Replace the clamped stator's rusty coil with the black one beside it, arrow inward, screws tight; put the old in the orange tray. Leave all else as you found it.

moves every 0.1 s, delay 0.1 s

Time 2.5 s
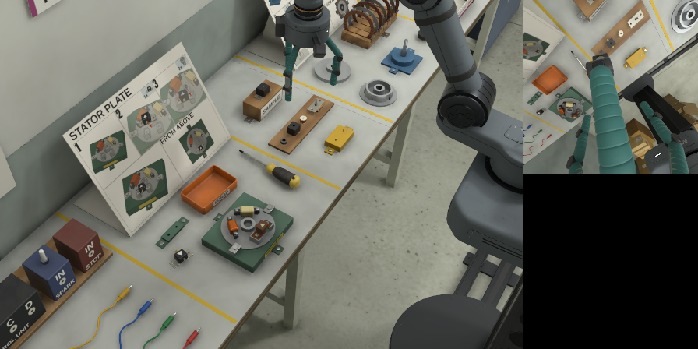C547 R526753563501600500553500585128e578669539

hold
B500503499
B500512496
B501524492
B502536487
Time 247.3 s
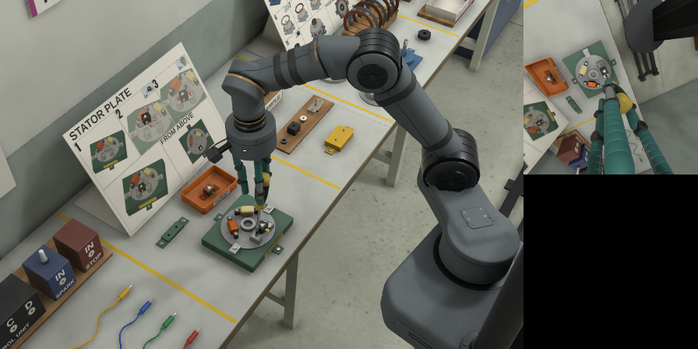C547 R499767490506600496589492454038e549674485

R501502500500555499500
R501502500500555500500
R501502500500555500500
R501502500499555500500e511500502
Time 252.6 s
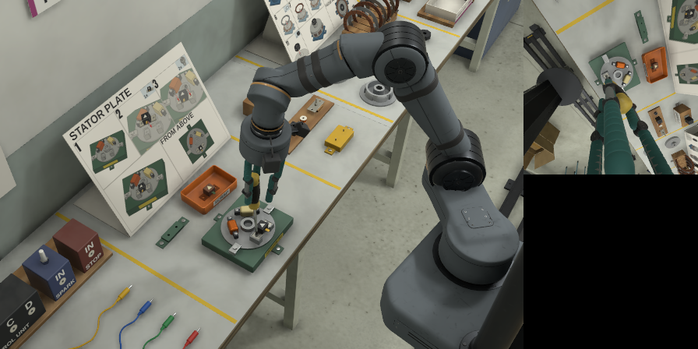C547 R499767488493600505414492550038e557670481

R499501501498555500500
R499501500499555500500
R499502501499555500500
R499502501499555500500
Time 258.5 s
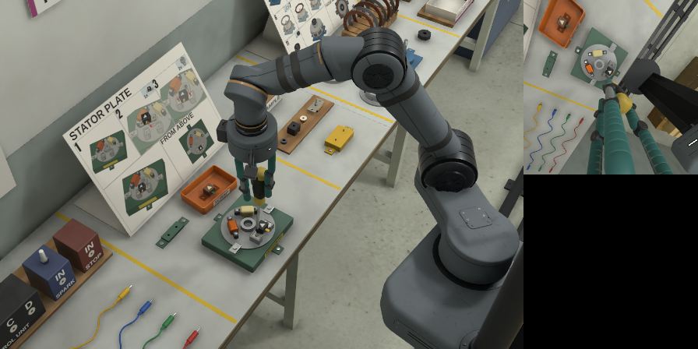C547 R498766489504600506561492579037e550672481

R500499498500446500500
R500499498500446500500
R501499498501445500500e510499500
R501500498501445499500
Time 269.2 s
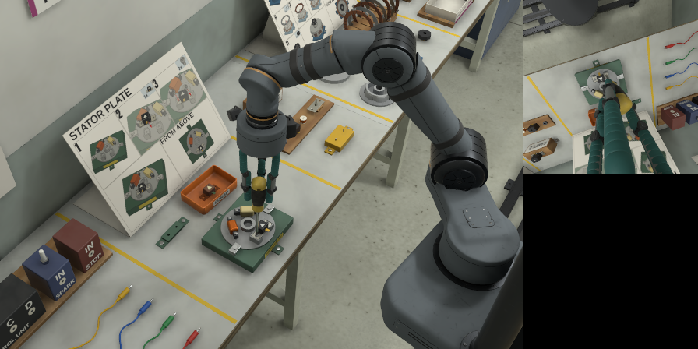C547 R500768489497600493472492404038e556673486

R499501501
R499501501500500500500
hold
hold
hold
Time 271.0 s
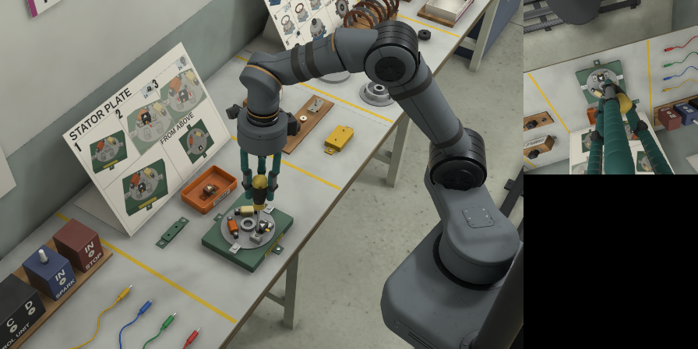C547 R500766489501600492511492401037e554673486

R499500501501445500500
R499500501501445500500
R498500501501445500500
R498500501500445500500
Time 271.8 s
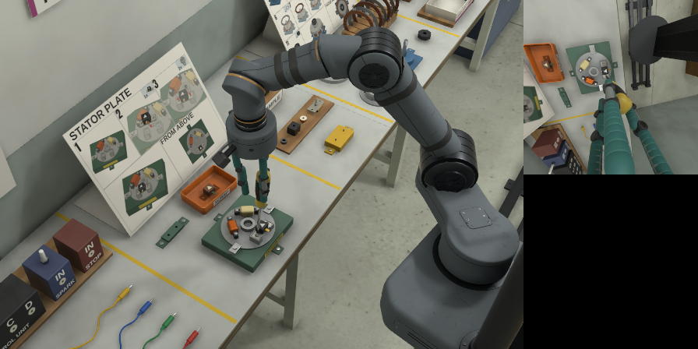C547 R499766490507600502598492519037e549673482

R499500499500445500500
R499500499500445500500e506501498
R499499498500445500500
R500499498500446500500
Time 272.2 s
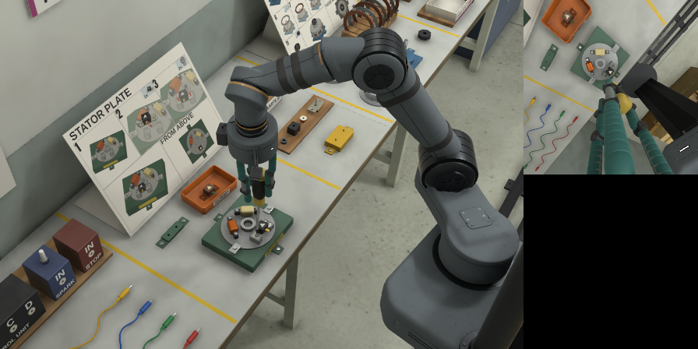C547 R498766489504600506552492585037e551673481

R500500498500446500500
R500500498501445500500
R501500498501445500500
R502499498500445500500
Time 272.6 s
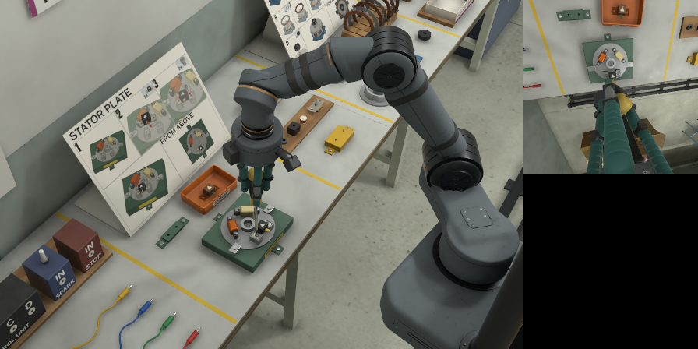C547 R498766489498600508473492596037e555670481

R502500499500445500500
R501500500501445500500
R502499500501446500500
R502500499501449499500
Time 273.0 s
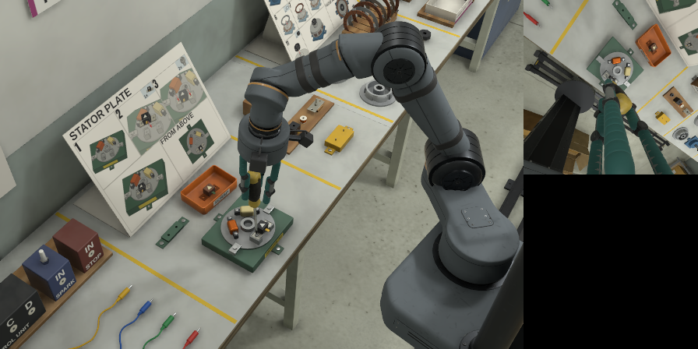C547 R499766488493600503411492545037e558669482

R501504500500468500500
R500507500500492500500
R499505500500521500500
R499502499500544500500
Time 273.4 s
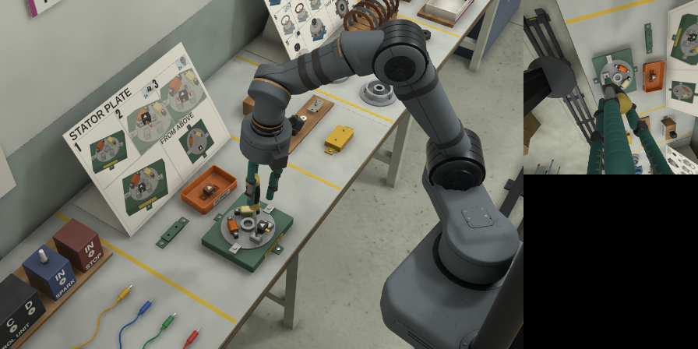C547 R499768488492600501401492515037e558669482

R499501499499553500500e495505497
R499501500499555500500
R499501501498555500500
R499501501498555500500
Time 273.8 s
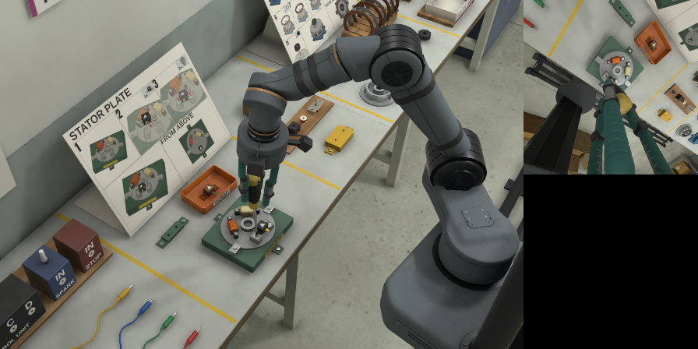C547 R498768488495600507441491580037e555671481

R499501501499555500500
R499502501499555500500
R499502502499555500500
R500502502499555500500
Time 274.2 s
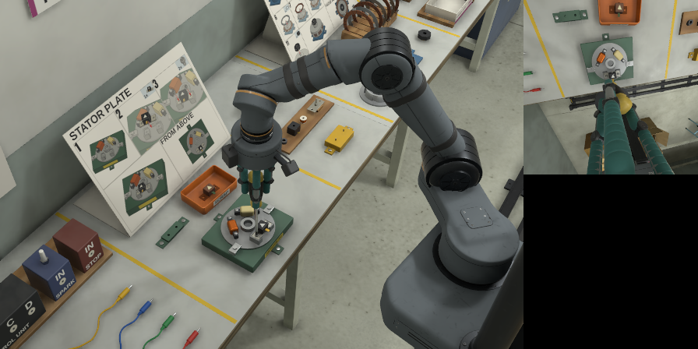C547 R498768489502600508518492598037e550672481

R500502502499555501500
R501502502499556501500e496507506
R501502502499556500500
R501502502499555500500
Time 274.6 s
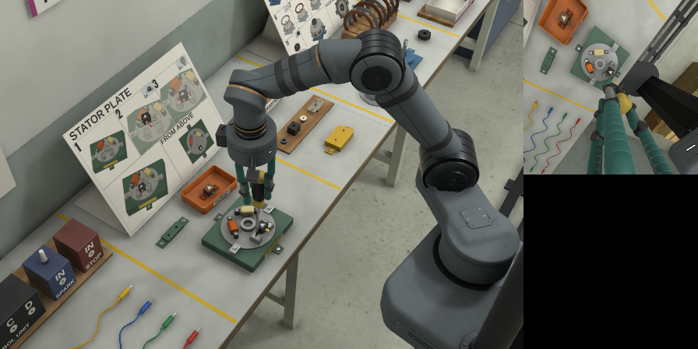C547 R498768490507600504585492552037e548675483

R501502501500555500500
R501502501500555500500
R501502501500555500500
R501502501499555500500
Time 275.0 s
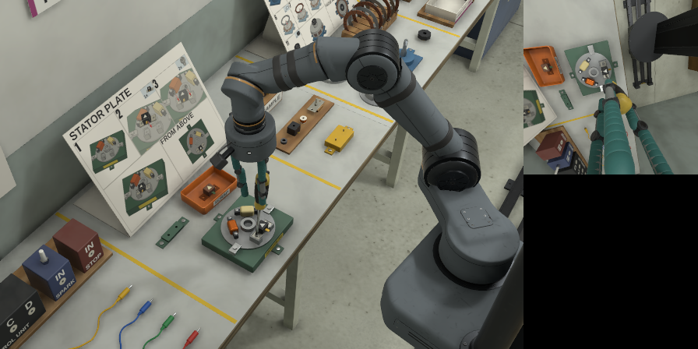C547 R499768490508600498596492473037e548675485

R502502501500555500500
R502502500500555500500e511501504
R501502500500555500500
R501502500500555500500
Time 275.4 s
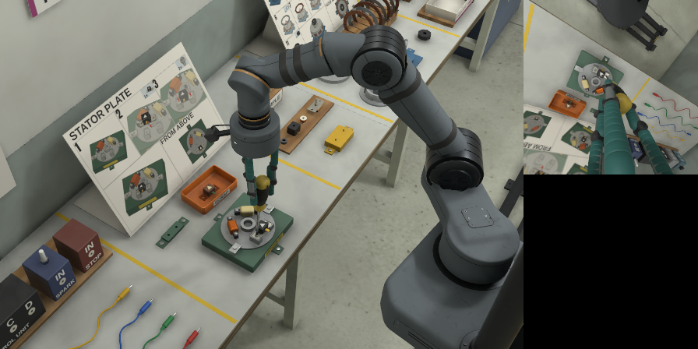C547 R499768490503600493545492411037e552675487

R500502500500555500500
R500502500500551499500
R500502500500532500500
R500501501500512500500
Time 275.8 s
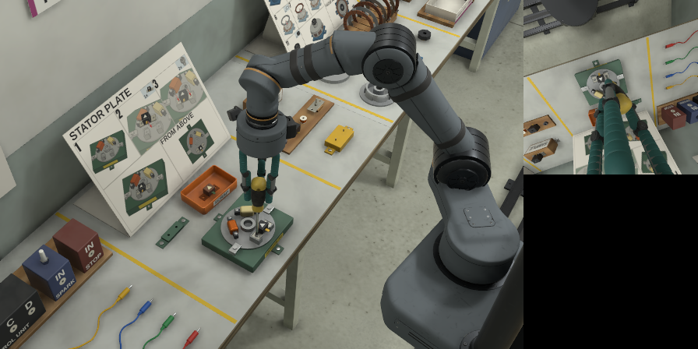C547 R500768489498600492472492404037e556673486

hold
hold
hold
hold
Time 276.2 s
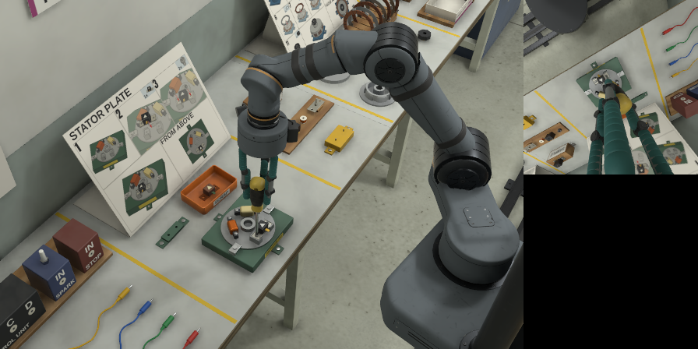C547 R500768489497600492467492406037e556673486

hold
hold
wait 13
R501497499
R501494498501496500500
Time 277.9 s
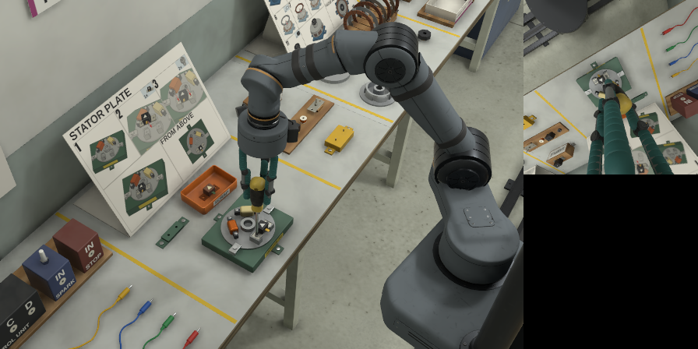C547 R500767489497600492467492406037e556673486

R501494499501477500500
R500497501500456500500
R499500502500447500500
R499501502501445500500
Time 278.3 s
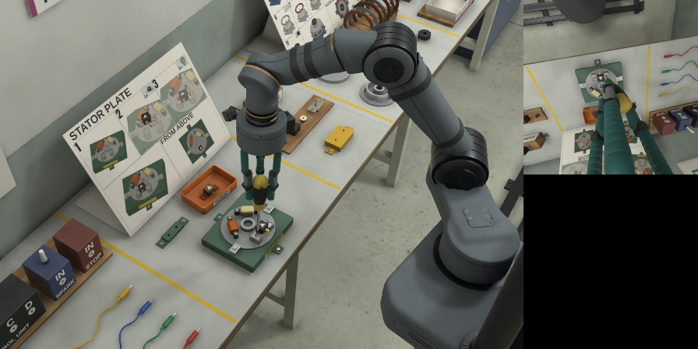C547 R500766489501600492520492402037e554673486

R499500501501445500500
R499499502501445500500
R498500501500445500500
R498500501500445500500e495504497
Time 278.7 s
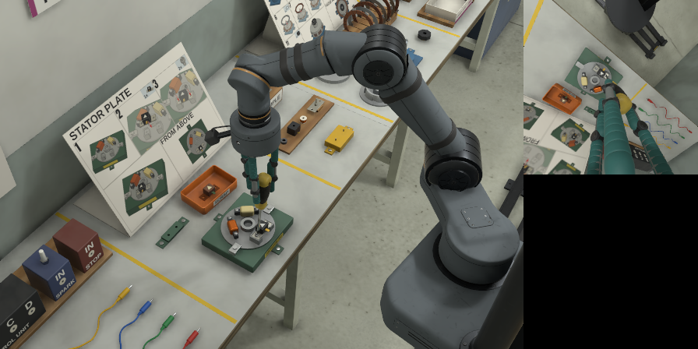C547 R499766490506600496586492449037e550674485

R498500500501445500500
R498500500501445500500
R498500499500445500500
R498500499500445500500
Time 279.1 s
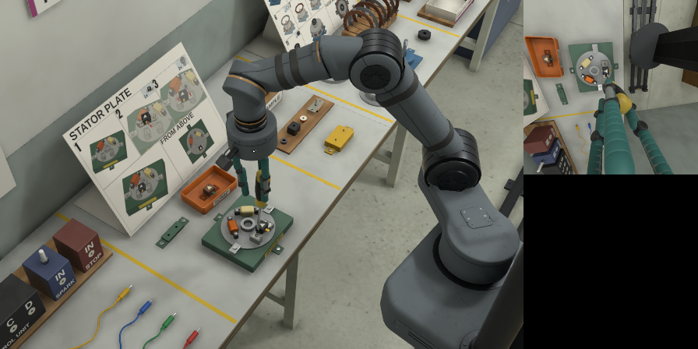C547 R499766490507600502596492528037e549674483

R499499499500445500500
R499499498501445500500
R499500498501446500500
R500500498500446500500
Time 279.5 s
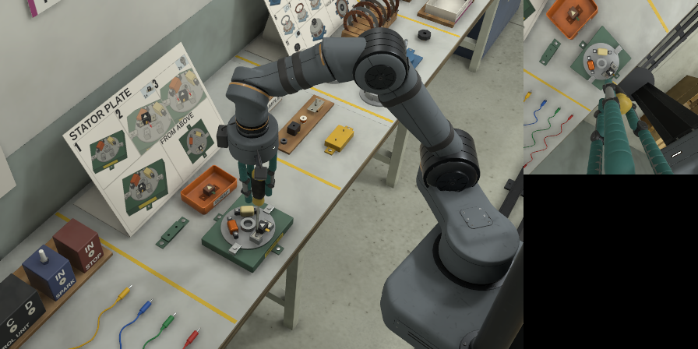C547 R498766489503600507544492589037e551672481

R500499498500445500500
R500499498500445500500
R501500498501445500500
R501500498501445500500
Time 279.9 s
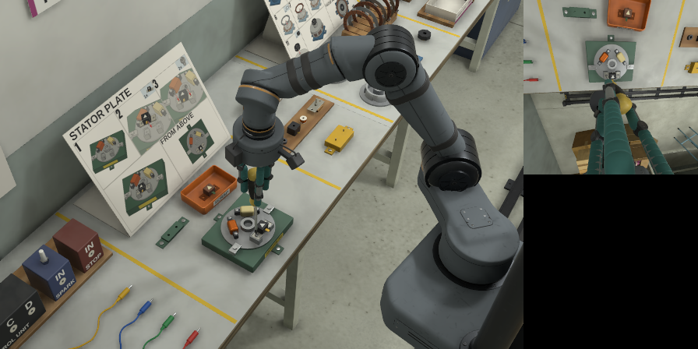C547 R498766488497600507464492593037e555670481

R501499499501445500500e509500503
R502499499500446499500
R502500500500446499500
R501501500500449500500
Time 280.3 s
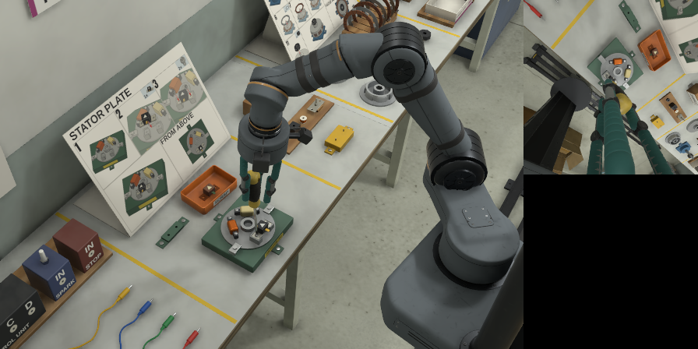C547 R499766488493600502408493537037e558670482

R501504500501468501500
R501507500501492500500
R500505500500520500500
R498503499499542500500
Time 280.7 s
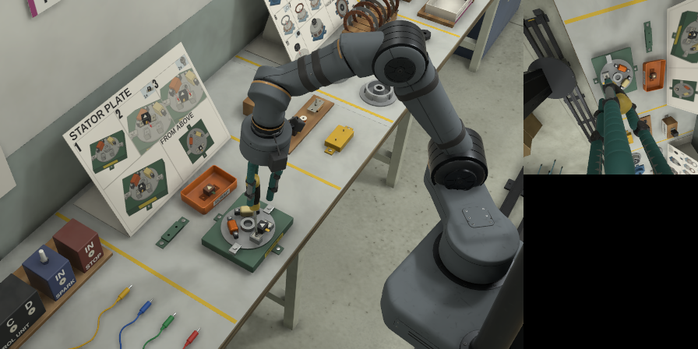C547 R499768488493600502403492523037e558670482

R498502500499552500500
R499502500499554500500
R499502500499554500500
R499502501499554500500e492506499
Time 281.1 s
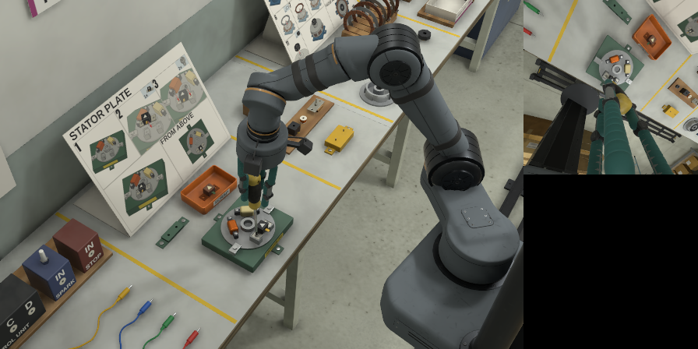C547 R498768488496600507447492584037e555670480

R499502501498554500500
R499502502498554501500
R499502501499554500500
R499502501499554500500
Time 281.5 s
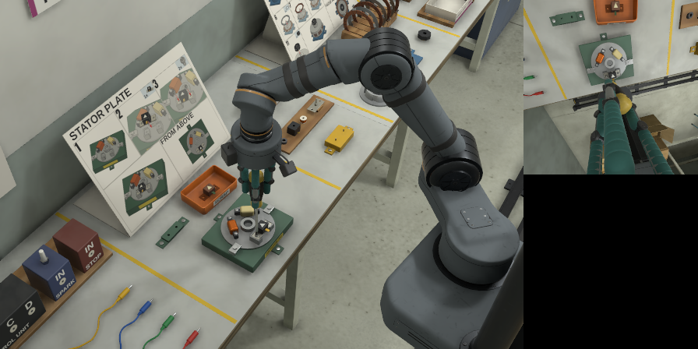C547 R498768489502600507524492597037e551673481

R500502501499554500500
R501503502499554501500
R501503501499555501500e497507506
R500503501500555500500
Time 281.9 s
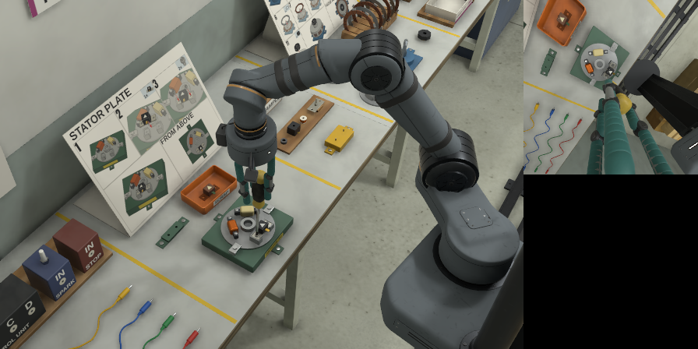C547 R498768490507600504586492550037e548674482

R500503501500554500500
R501503502499554500500
R501503501499554501500
R501503501500551501500
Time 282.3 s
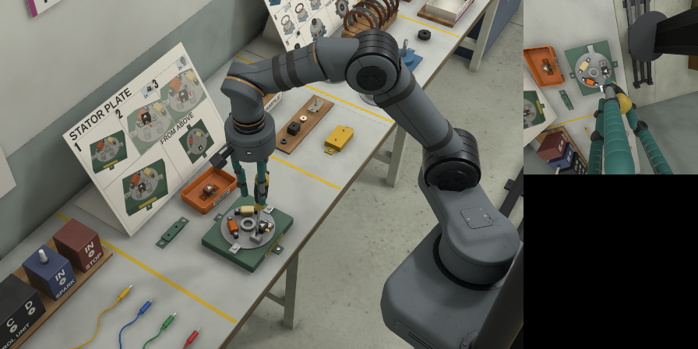C547 R499768490507600497596492473037e548675485

R500503500500532500500
R499503501500512500500
hold
hold
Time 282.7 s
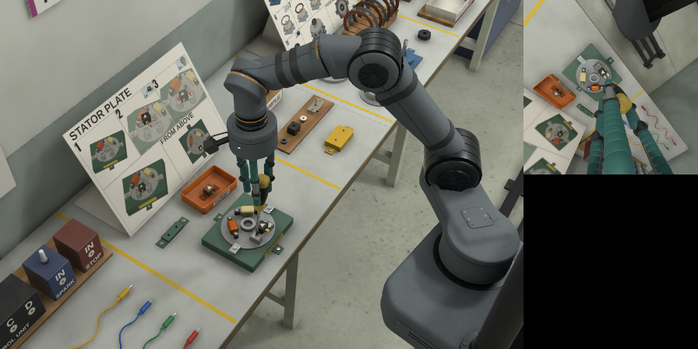C547 R499768490507600496585492447037e549675485

R500503500
hold
hold
hold
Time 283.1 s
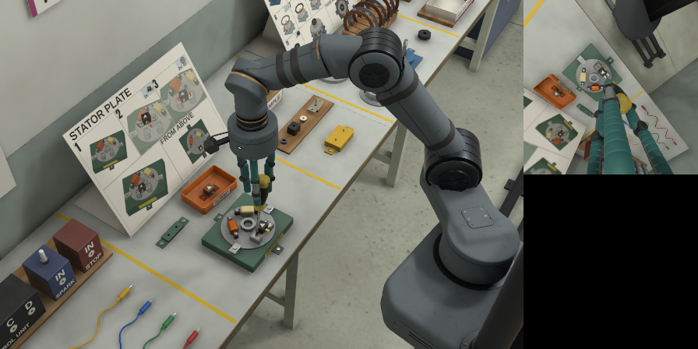C547 R499768490506600496585492447037e549675485

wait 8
R499503500500503500500
R499502500500518500500
R500502500500533500500
R501502500500541500500
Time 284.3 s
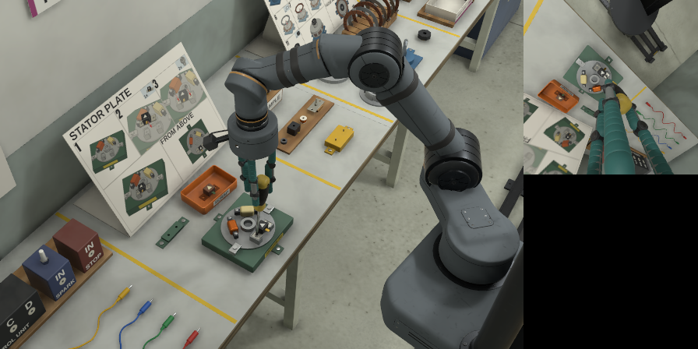C547 R499768490506600495569492428037e550675486

R501502500500543500500e508503503
R500502500499544500500
R501502500499541500500
R500502500500527500500
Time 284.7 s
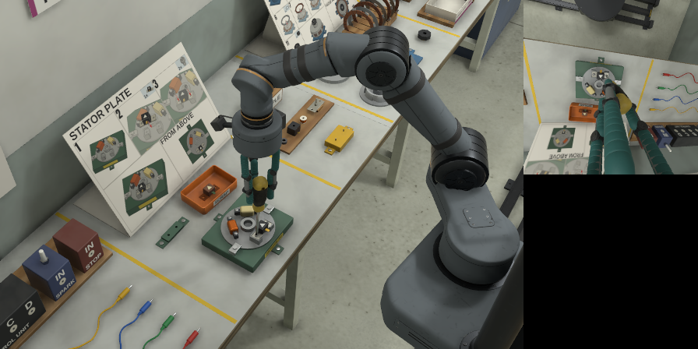C547 R499768490501600492516492402037e553675487

hold
hold
hold
hold
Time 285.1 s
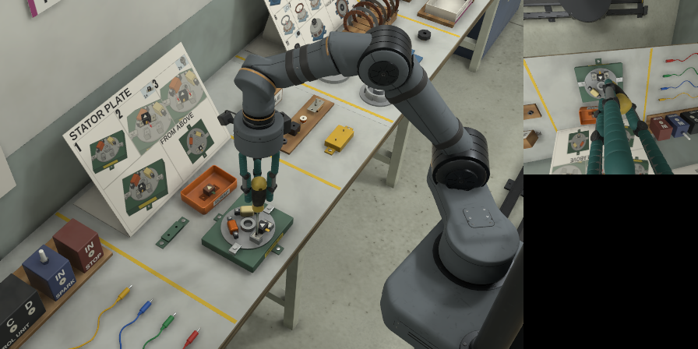C547 R499768490501600492508492401037e553675487

hold
hold
hold
hold
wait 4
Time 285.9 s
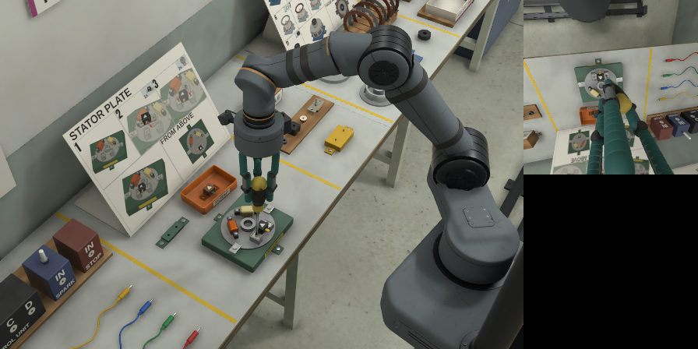C547 R499768490501600492507492401037e553675487

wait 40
Re499496499
Re497493498
Re496489496
hold
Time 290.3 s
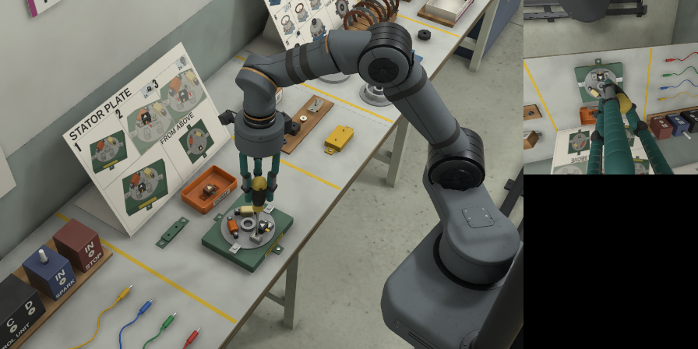C547 R500768490501600492507492401037e552672486

Re495491495
Re494490494
Re494492493
Re494494492
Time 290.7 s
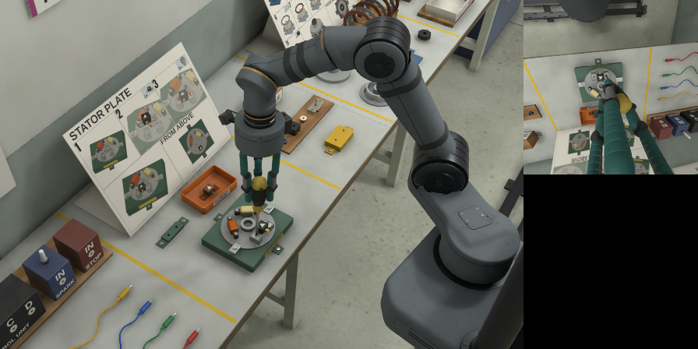C547 R499768490501600492507492401037e550668484

Re495494492
Re495494491
Re494495491
Re494496490
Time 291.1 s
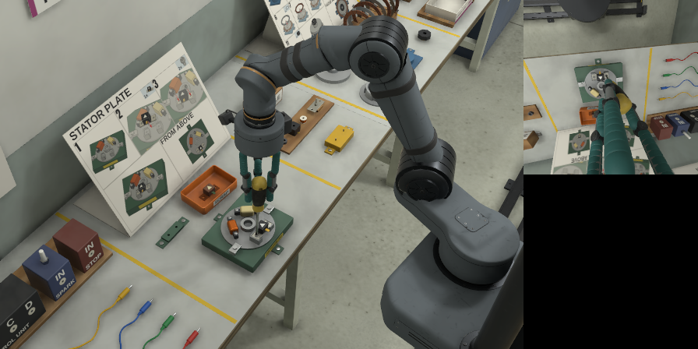C547 R499768490501600492507492401037e548666480

Re494496489
Re494497489
R500502501e494497489
Re494498488
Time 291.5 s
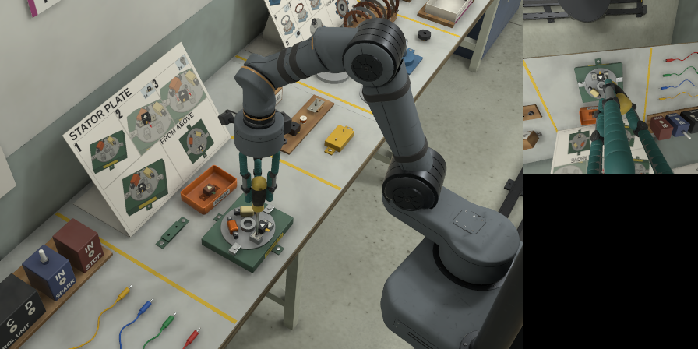C547 R499768490501600492507492401037e546665476

Re494498488
Re494499488
R500502500501501500500e493500487
Re494500487
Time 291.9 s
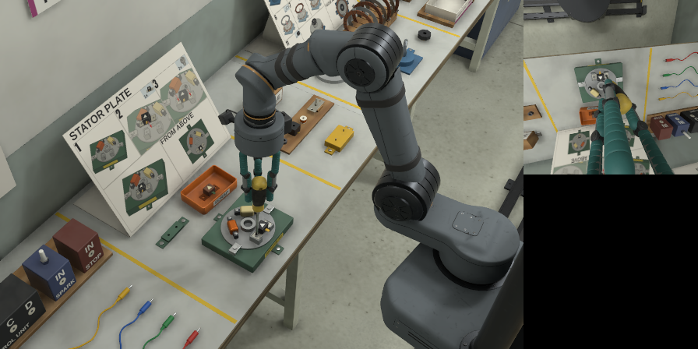C547 R499768490500600491507491401037e543664472

Re493501488
R500502501e493502488
Re493502488
Re494503489
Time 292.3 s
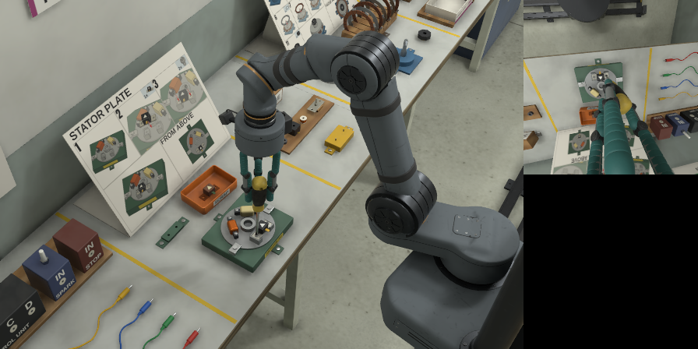C547 R499768490500600491507491401037e541665467

Re494503489
Re494504489
Re495504489
R500502501501499499500
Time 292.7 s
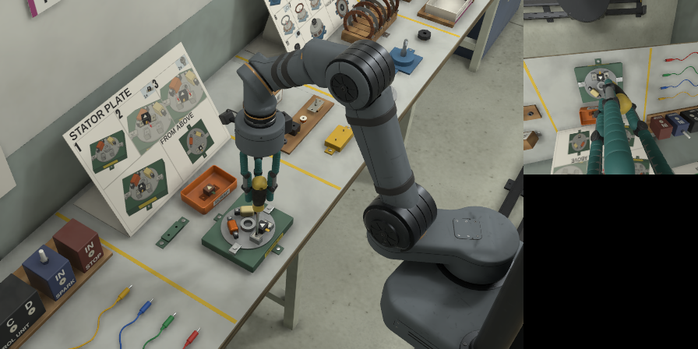C547 R499768489500600491507491401037e539666463

R500501501501496500500
R501495501501496500500
R501487501
R501479502501499500500
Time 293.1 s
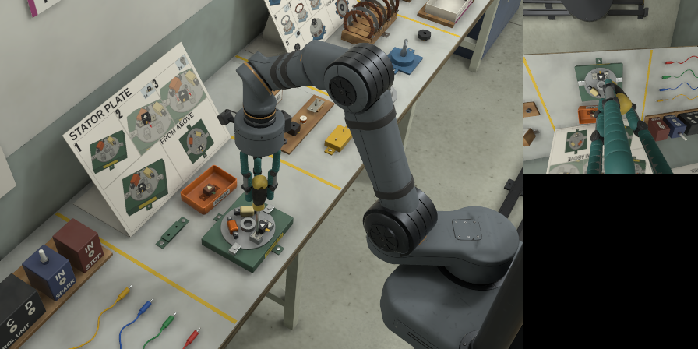C547 R499765490500600492511492401037e540666461

R502477504501498502500
R507485515503495507500
R513496528505491513500
R519503541505487518500
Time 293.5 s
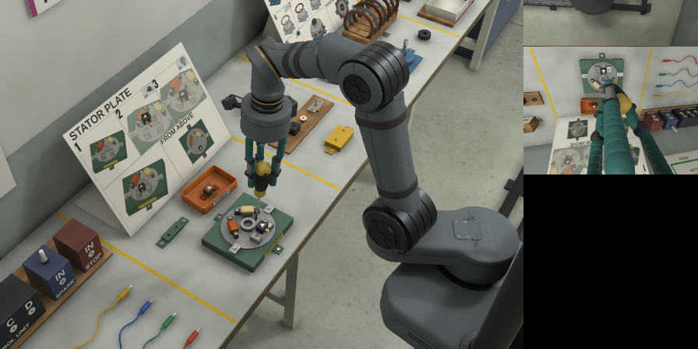C547 R502759496490599496520498402037e547663460

R522507549505485522500
R523510552505485523500
R522512552506486523500e530500549
R520514550507487522500e531503560
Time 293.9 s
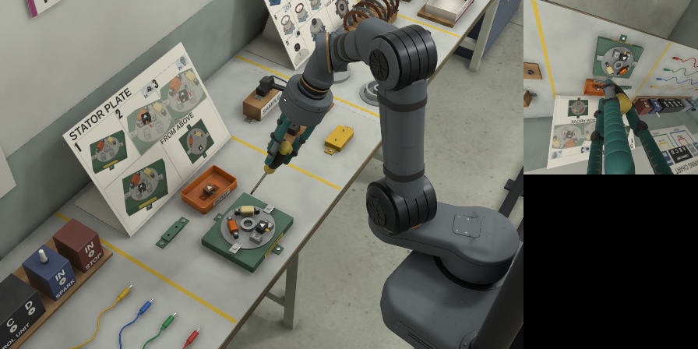C547 R510763517458591497539515409037e559662475

R519516549508490521500e529509563
R516517546510492520500
R511518543513495519500
R507518541516498517500
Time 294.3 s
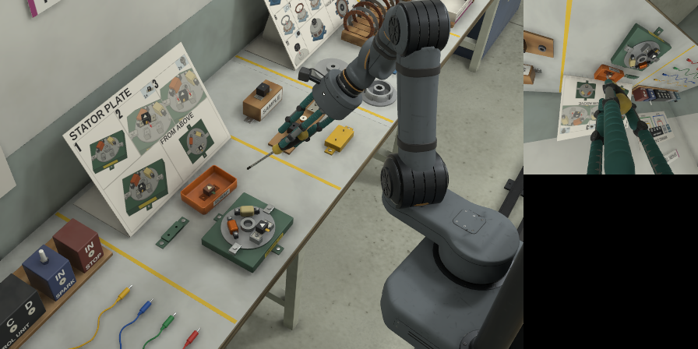C547 R517770537433574502542540419037e570668501

R503519539519501515500
R500518533521503513500
R496518524524506509500
R493518512526508506500
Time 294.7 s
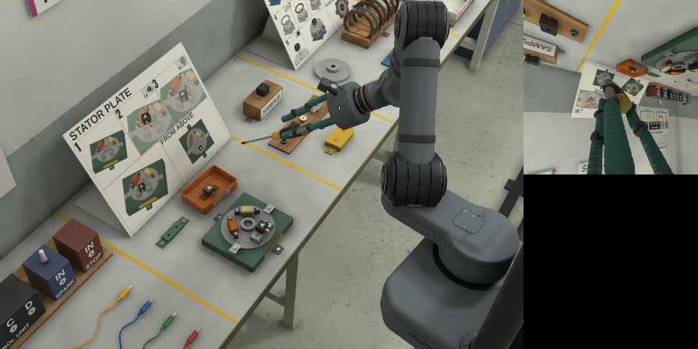C547 R517778552421555525528570435037e575681516

R492519495528508503500
R492521484528508502500
R494532482528508502500
R496543484526506502500
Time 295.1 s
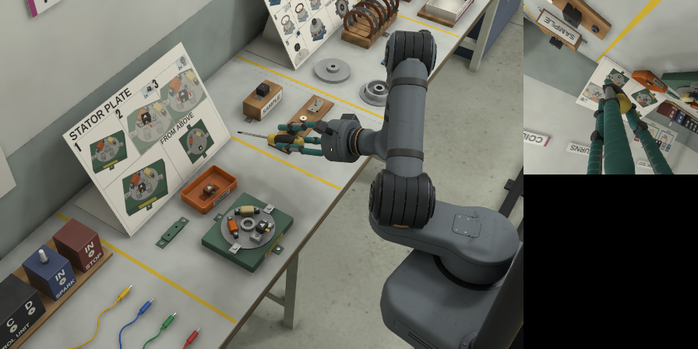C547 R514788548424534555518593467037e572705516

R498549488520504501500
R499547492513503500500
R499535496506501500500
R499523498
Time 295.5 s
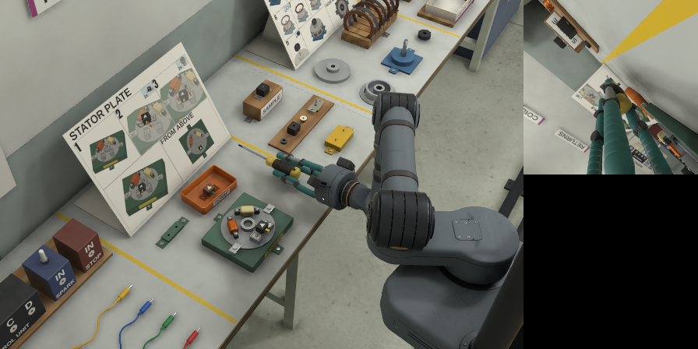C547 R514807544426519564514598487037e571736513

R500513500500500499500
R500507500e498504491
R500503499
hold
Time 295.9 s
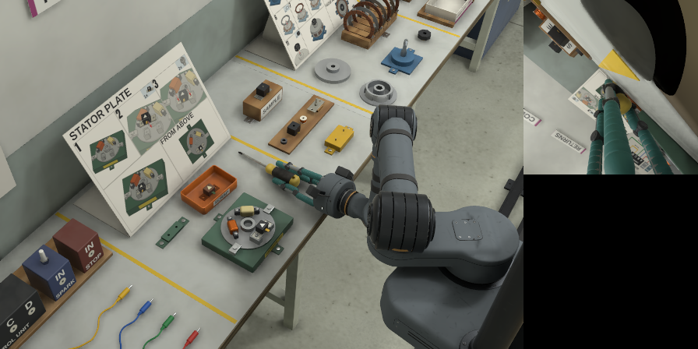C547 R514811544426520564515598487037e570739511

hold
hold
hold
R500500500500500500510
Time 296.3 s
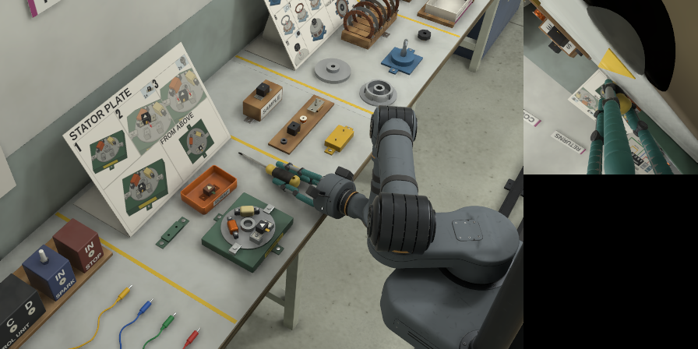C547 R514811544426520564515598487037e570739511

R500500501500500500509
hold
hold
R500500499500500500509
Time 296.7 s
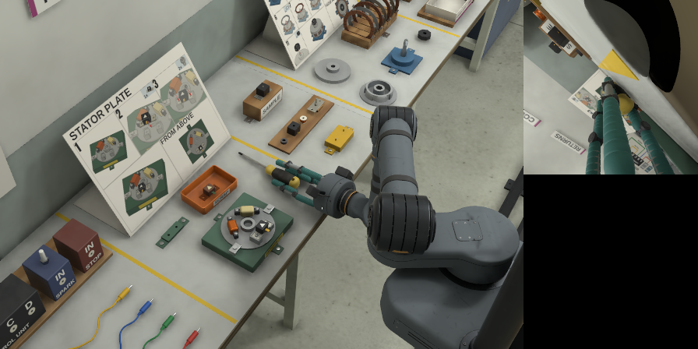C547 R514811545426520564515598487047e570739511

R500497499
R500492500
R500483500
R500473500500500500540
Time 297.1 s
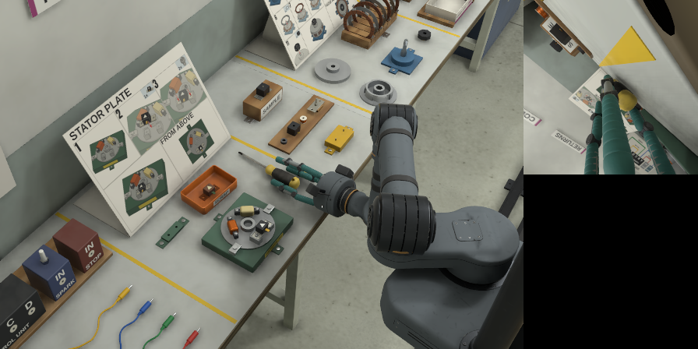C547 R514807544426520564515598487056e570735511

R500461501500500500540
R500453501500500501540
R500450500500500501540
R500450500500500501540
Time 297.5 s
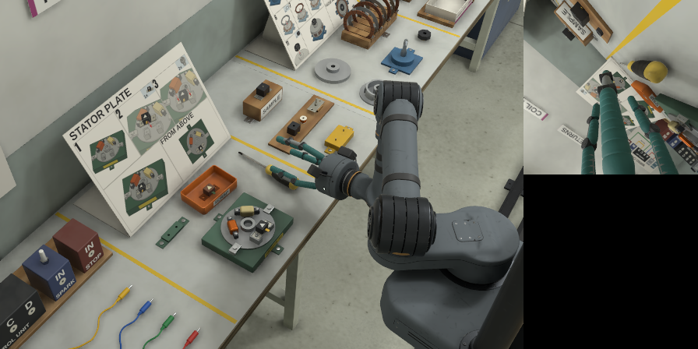C547 R514788544427521565515598486083e570715508

R499458501501499500540
R499471501501499500536
R500485501e500486491
R500494501
